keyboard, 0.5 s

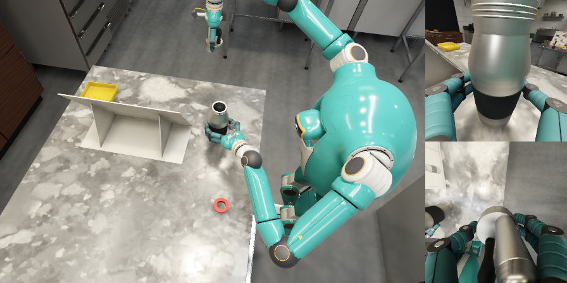R 18 737 990, -1 100 0, 5 1 100, 59, tips 0 -37 145, 12 37 146, -12 40 146. L 42 901 701, -47 25 85, 88 0 48, 74, tips 0 48 145, 12 -44 147, -12 -44 147. Base. Camera 1912, 2 82 57, 100 -2 0

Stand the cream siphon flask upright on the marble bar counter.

R> x15 L> d6 r1 s12 z15 thumb 0 6 1 index 0 -8 0 middle 0 -8 0
